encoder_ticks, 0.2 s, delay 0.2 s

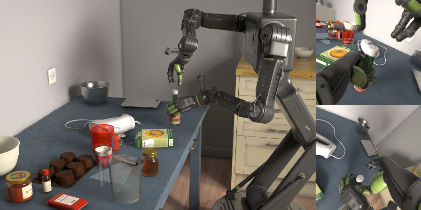R joints 98 0 -107 89 81 -106 151, 452 -8 241, -1 -1 -100, 43 -90 0, 60, tips 15 9 124, 24 84 125, 6 84 125, -10 40 66, -22 39 60. L joints 11 16 -55 103 -38 -54 125, 471 -20 102, 52 -63 -57, -81 -57 -12, 29, tips 18 -20 124, 22 -61 125, 2 -67 125, -14 -70 121, -29 -64 109. Torso joints 452. Camera 588 2037 753, -2 -96 -29, -100 3 -1
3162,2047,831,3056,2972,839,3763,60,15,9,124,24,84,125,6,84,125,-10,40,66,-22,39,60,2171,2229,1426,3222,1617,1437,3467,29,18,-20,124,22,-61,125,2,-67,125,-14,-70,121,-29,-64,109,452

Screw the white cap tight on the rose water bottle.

3162,2047,831,3057,2972,839,3764,60,14,9,124,24,84,125,6,84,125,-10,40,65,-21,39,60,2171,2230,1425,3225,1621,1433,3463,14,18,-62,109,20,-43,118,3,-57,121,-13,-65,120,-25,-59,108,452
